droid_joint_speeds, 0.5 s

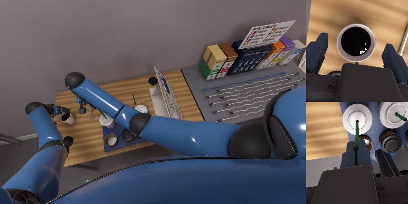R joints -45 43 66 -2 -107 45, 504 200 309, 4 0 -100, 0 -100 0, 6. L joints 31 31 53 10 -66 -29, 616 495 137, 35 3 -94, 7 -100 0, 94. Torso joints 841. Base. Head -14 60. Camera 95 -16 950, 48 -12 -87, -25 -97 0

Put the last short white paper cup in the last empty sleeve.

[0.00, -0.02, -0.02, 0.00, 0.04, 0.00, 1.00, -0.01, 0.05, -0.29, 0.02, 0.23, -0.04, 0.00, 0.000, 0.000, 0.000, 0.000, 0.00, 0.00]
